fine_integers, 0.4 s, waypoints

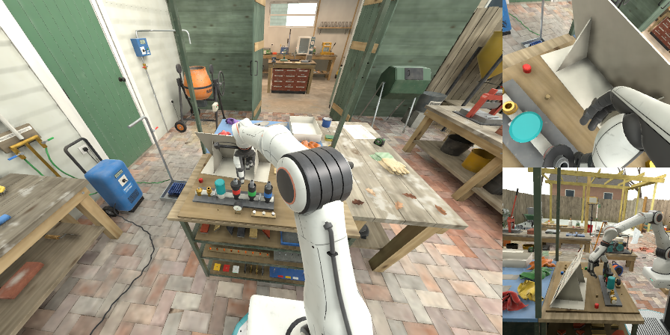R 652 290 118, -30 -6 -95, 93 19 -30, 54, tips 18 31 176, 34 106 178, 9 106 178, -14 57 94, -31 55 84. Base. Head 6 40. Camera 28 167 711, 76 9 -64, 11 -99 0
65173,29018,11843,-18521,-22665,3477,5405,1840,3103,17609,3388,10642,17833,867,10634,17759,-1367,5666,9387,-3050,5546,8439,0,0,0,1125,6923

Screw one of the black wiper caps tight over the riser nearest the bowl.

60390,29362,13121,-17983,-25478,543,5994,2046,2592,17648,3386,10657,17835,862,10462,17736,-1370,5674,9401,-3026,5537,8431,-3,-2,3,1119,6923
